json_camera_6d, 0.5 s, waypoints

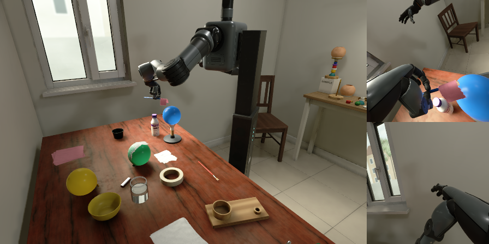R -29 -478 1723, -82 56 15, -33 -66 67, 96, tips 17 -36 107, 32 130 106, 6 131 107, -20 131 104. L -167 -145 1301, 4 92 38, -13 38 -91, 0, tips 17 -37 107, 24 -53 109, 6 -45 64, -14 -43 57. Base. Camera 648, -1 -92 -40
{"right": {"position": [-0.029, -0.478, 1.723], "rotation": [-0.474, -0.503, -0.723, -0.330, -0.660, 0.675], "gripper": 0.096, "thumb": [0.017, -0.036, 0.107], "index": [0.032, 0.130, 0.106], "middle": [0.006, 0.131, 0.107], "ring": [-0.020, 0.131, 0.104]}, "left": {"position": [-0.167, -0.145, 1.301], "rotation": [0.991, 0.009, -0.137, -0.130, 0.383, -0.915], "gripper": 0.000, "thumb": [0.017, -0.037, 0.107], "index": [0.024, -0.053, 0.109], "middle": [0.006, -0.045, 0.064], "ring": [-0.014, -0.043, 0.057]}, "base": [0.000, 0.000, 0.000]}

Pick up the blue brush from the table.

{"right": {"position": [-0.028, -0.478, 1.722], "rotation": [-0.473, -0.503, -0.723, -0.330, -0.660, 0.675], "gripper": 0.096, "thumb": [0.016, -0.037, 0.105], "index": [0.032, 0.129, 0.107], "middle": [0.006, 0.131, 0.107], "ring": [-0.020, 0.131, 0.104]}, "left": {"position": [-0.121, -0.127, 1.284], "rotation": [0.991, 0.018, -0.133, -0.130, 0.382, -0.915], "gripper": 0.000, "thumb": [0.018, -0.040, 0.106], "index": [0.024, -0.049, 0.106], "middle": [0.006, -0.045, 0.063], "ring": [-0.013, -0.042, 0.057]}, "base": [0.000, 0.000, 0.000]}
